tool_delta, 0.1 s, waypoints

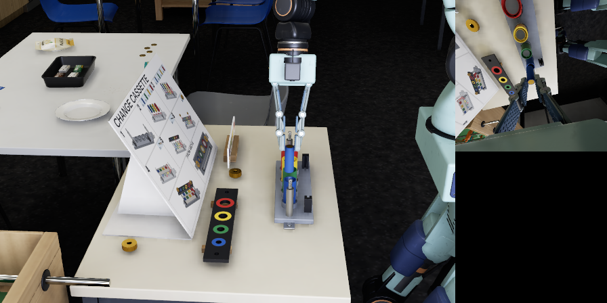R 123 582 1193, -3 94 -34, 100 0 -8, 19. Base. Camera 1548, -1 45 89, 100 2 0

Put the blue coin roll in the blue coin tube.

R496503506500499501491 B500500500
